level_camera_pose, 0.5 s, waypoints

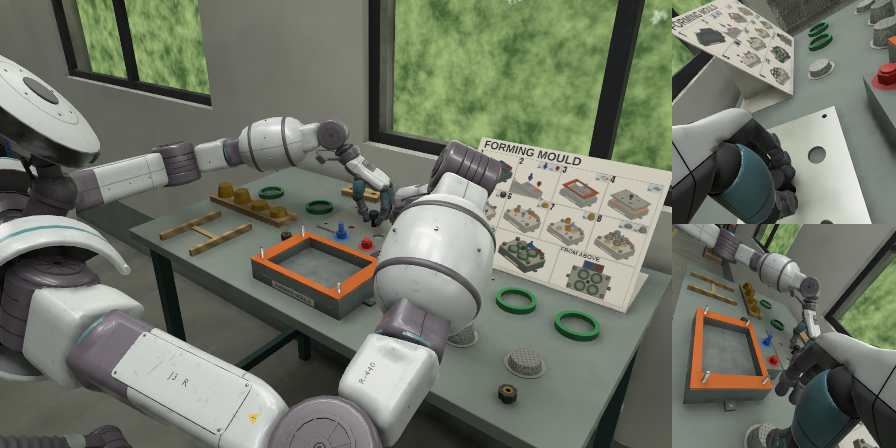R 127 476 866, -3 98 17, -23 -18 96, 41, tips 21 27 153, 34 89 154, 9 89 154. L 83 615 1295, 0 100 0, -94 0 34, 14, tips 22 -43 153, 33 -77 154, 9 -76 154. Base. Camera 1511, -1 44 90, 100 3 0
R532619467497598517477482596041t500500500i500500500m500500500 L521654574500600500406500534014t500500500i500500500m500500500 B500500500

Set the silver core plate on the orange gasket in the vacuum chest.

R532619466497598517477482596042 L521651574500600500406500534000t501486495i499506498m500506497
